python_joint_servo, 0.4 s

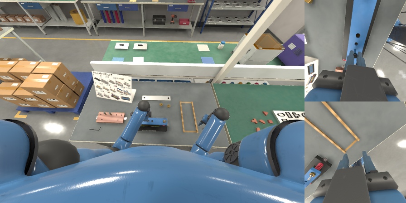R joints 35 -9 121 0 -112 0, 318 -382 180, 0 0 -100, -57 -82 0, 45. L joints -29 -1 108 0 -107 -64, 383 52 152, 0 0 -100, -100 3 0, 12. Torso joints 839. Base. Head 0 60. Camera 97 0 928, 50 0 -87, 0 -100 0
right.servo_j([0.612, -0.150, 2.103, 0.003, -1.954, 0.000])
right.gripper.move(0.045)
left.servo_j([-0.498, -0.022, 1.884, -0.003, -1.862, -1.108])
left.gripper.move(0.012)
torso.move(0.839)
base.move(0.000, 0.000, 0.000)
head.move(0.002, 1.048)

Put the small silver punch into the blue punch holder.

left.servo_j([-0.496, -0.036, 1.802, -0.003, -1.765, -1.110])
left.gripper.move(0.000)
